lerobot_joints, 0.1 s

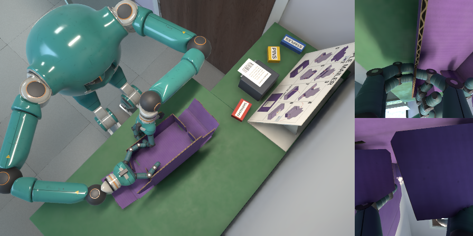R joints 97 81 -71 100 -3 42 -1, 555 -90 74, 9 98 -18, -99 11 8, 71, tips 0 -44 146, 12 45 146, -12 43 147. L joints 117 46 -62 106 -90 76 80, 485 -67 40, 9 -42 -90, 99 -8 14, 0, tips 0 9 129, 12 -6 130, -12 -7 131. Torso joints 299. Base. Camera 817 -140 1159, -26 20 -95, 70 71 -4
{"right_j1.pos": 96.6, "right_j2.pos": 81.2, "right_j3.pos": -70.7, "right_j4.pos": 99.9, "right_j5.pos": -3.4, "right_j6.pos": 41.5, "right_j7.pos": -0.7, "right_grip.pos": 56, "right_thumb_x.pos": 0.0, "right_thumb_y.pos": -43.9, "right_thumb_z.pos": 146.1, "right_index_x.pos": 11.5, "right_index_y.pos": 45.1, "right_index_z.pos": 146.1, "right_middle_x.pos": -11.5, "right_middle_y.pos": 43.1, "right_middle_z.pos": 146.7, "left_j1.pos": 116.7, "left_j2.pos": 46.2, "left_j3.pos": -61.8, "left_j4.pos": 105.9, "left_j5.pos": -89.7, "left_j6.pos": 76.4, "left_j7.pos": 79.8, "left_grip.pos": 0, "left_thumb_x.pos": 0.0, "left_thumb_y.pos": 8.8, "left_thumb_z.pos": 128.7, "left_index_x.pos": 11.5, "left_index_y.pos": -6.4, "left_index_z.pos": 130.3, "left_middle_x.pos": -11.5, "left_middle_y.pos": -6.8, "left_middle_z.pos": 130.9, "t1.pos": 299.3, "forward.pos": 0.0, "left.pos": 0.0, "turn_left.pos": 0.0}

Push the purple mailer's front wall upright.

{"right_j1.pos": 92.1, "right_j2.pos": 79.5, "right_j3.pos": -68.6, "right_j4.pos": 98.9, "right_j5.pos": -0.4, "right_j6.pos": 41.6, "right_j7.pos": -6.2, "right_grip.pos": 56, "right_thumb_x.pos": 0.0, "right_thumb_y.pos": -45.1, "right_thumb_z.pos": 145.9, "right_index_x.pos": 11.5, "right_index_y.pos": 43.0, "right_index_z.pos": 146.3, "right_middle_x.pos": -11.5, "right_middle_y.pos": 43.5, "right_middle_z.pos": 146.7, "left_j1.pos": 117.0, "left_j2.pos": 47.7, "left_j3.pos": -60.7, "left_j4.pos": 106.1, "left_j5.pos": -88.2, "left_j6.pos": 77.0, "left_j7.pos": 78.9, "left_grip.pos": 1, "left_thumb_x.pos": 0.0, "left_thumb_y.pos": 9.8, "left_thumb_z.pos": 128.5, "left_index_x.pos": 11.5, "left_index_y.pos": -7.9, "left_index_z.pos": 130.3, "left_middle_x.pos": -11.5, "left_middle_y.pos": -8.1, "left_middle_z.pos": 130.7, "t1.pos": 298.8, "forward.pos": 0.0, "left.pos": 0.1, "turn_left.pos": 0.0}
